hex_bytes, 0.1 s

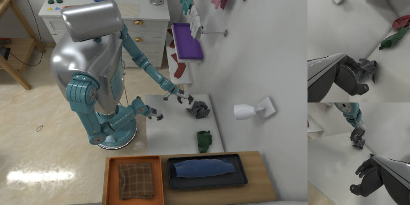R 78 983 460, 0 100 0, 100 0 6, 34, tips 15 22 124, 21 71 125, 4 71 125. L 310 994 597, 36 93 -8, -91 37 20, 46, tips 15 -17 124, 21 -77 125, 4 -77 125. Base. Camera 1079, 7 86 51, 100 -8 0

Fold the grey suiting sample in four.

800800800800800800A548008008008008008008008008008247DF84F8417FA811872800800800800800800800800800800800800
